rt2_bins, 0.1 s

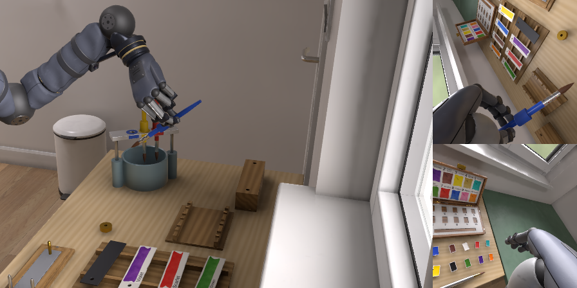R 437 61 1019, 0 0 -100, 100 0 0, 96, tips 15 -12 123, 21 106 124, 4 106 125, -13 107 122, -28 104 102. L 173 658 983, 24 65 -72, -79 56 25, 6, tips 15 -36 124, 23 -56 125, 7 -57 125, -10 -43 56, -22 -42 51. Base. Camera 1062 119 1411, -73 54 -42, 58 82 4

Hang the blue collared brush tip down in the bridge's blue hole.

0 128 128 128 128 128 128 0 128 128 128 128 128 128 128 128 128 128 128 128 128 128 128 115 124 137 142 112 127 255 128 128 128 128 128 128 128 128 128 128 128 128 128 128 128 128 128 128
